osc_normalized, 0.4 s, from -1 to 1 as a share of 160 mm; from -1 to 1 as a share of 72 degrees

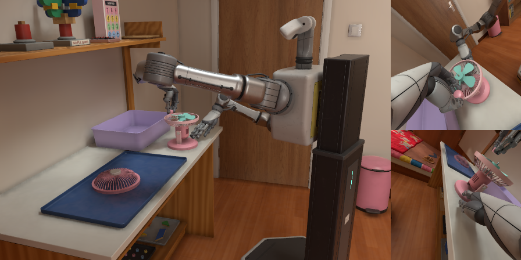R 574 -41 0, 1 5 -100, 10 99 5, 40, tips 30 105 101, 29 155 104, 5 166 110, -19 157 105. L 593 224 206, 6 5 -100, -31 95 3, 17, tips 15 -32 134, 26 -66 135, 7 -65 135, -11 -47 60. Base. Camera -539 1296 594, 64 -70 -30, -74 -67 -3

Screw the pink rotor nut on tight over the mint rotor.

[0.000, -0.003, -0.001, 0.000, 0.000, 0.000, 0.52, 0.000, 0.000, 0.000, 0.000, 0.000, 0.000, -0.004, -0.008, 0.002, 0.000, 0.000, 0.000, 0.077, -0.459, -0.060, -0.021, 0.044, -0.107, 0.95, 0.000, 0.000, 0.000, 0.000, 0.000, 0.000, 0.000, 0.000, 0.000, 0.000, 0.000, 0.000, 0.000, 0.000, 0.000]
